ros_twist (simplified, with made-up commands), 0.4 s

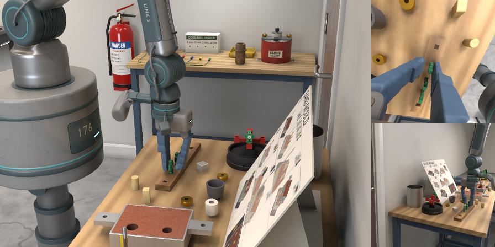R 438 -44 39, 0 0 -100, -100 -9 0, 20. Camera 912 -981 582, -38 84 -38, 91 40 -3

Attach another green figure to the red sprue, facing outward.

twist: {linear: {x: 0.000, y: 0.000, z: 0.000}, angular: {x: 0.00, y: 0.00, z: 0.00}}
gripper: {position: 0.008}
